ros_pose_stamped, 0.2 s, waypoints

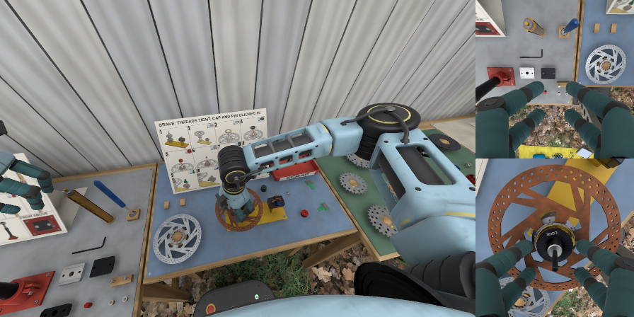R 360 -55 885, 0 0 -100, -85 -53 0, 48, tips 19 -32 131, 19 32 131, -19 31 131, -19 -32 131. L 369 352 1098, 0 0 -100, 0 -100 0, 24, tips 19 20 131, 19 -20 131, -19 -20 131, -19 20 131. Base. Camera 129 -15 1398, 64 -14 -76, -21 -98 0
right_pose: {position: {x: 0.3602, y: -0.0550, z: 0.8846}, orientation: {x: 0.875, y: -0.484, z: -0.002, w: 0.002}}
right_gripper: {position: 0.0479}
right_thumb: {thumb_x: 0.0189, thumb_y: -0.0321, thumb_z: 0.1311}
right_index: {index_x: 0.0186, index_y: 0.0320, index_z: 0.1315}
right_middle: {middle_x: -0.0186, middle_y: 0.0314, middle_z: 0.1307}
right_ring: {ring_x: -0.0186, ring_y: -0.0315, ring_z: 0.1312}
left_pose: {position: {x: 0.3691, y: 0.3523, z: 1.0983}, orientation: {x: -1.000, y: 0.000, z: 0.001, w: 0.000}}
left_gripper: {position: 0.0236}
left_thumb: {thumb_x: 0.0186, thumb_y: 0.0200, thumb_z: 0.1313}
left_index: {index_x: 0.0186, index_y: -0.0197, index_z: 0.1313}
left_middle: {middle_x: -0.0186, middle_y: -0.0197, middle_z: 0.1313}
left_ring: {ring_x: -0.0186, ring_y: 0.0197, ring_z: 0.1313}
base: {forward: 0.0000, left: 0.0000, turn_left: 0.000}

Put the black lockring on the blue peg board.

right_pose: {position: {x: 0.3709, y: -0.0521, z: 0.8841}, orientation: {x: 0.679, y: -0.734, z: 0.002, w: 0.000}}
right_gripper: {position: 0.0476}
right_thumb: {thumb_x: 0.0189, thumb_y: -0.0319, thumb_z: 0.1311}
right_index: {index_x: 0.0186, index_y: 0.0319, index_z: 0.1316}
right_middle: {middle_x: -0.0186, middle_y: 0.0314, middle_z: 0.1308}
right_ring: {ring_x: -0.0186, ring_y: -0.0312, ring_z: 0.1305}
left_pose: {position: {x: 0.3692, y: 0.3520, z: 1.0982}, orientation: {x: -1.000, y: 0.000, z: 0.001, w: 0.000}}
left_gripper: {position: 0.0238}
left_thumb: {thumb_x: 0.0186, thumb_y: 0.0201, thumb_z: 0.1308}
left_index: {index_x: 0.0186, index_y: -0.0201, index_z: 0.1315}
left_middle: {middle_x: -0.0186, middle_y: -0.0201, middle_z: 0.1315}
left_ring: {ring_x: -0.0186, ring_y: 0.0201, ring_z: 0.1315}
base: {forward: 0.0000, left: -0.0001, turn_left: 0.000}
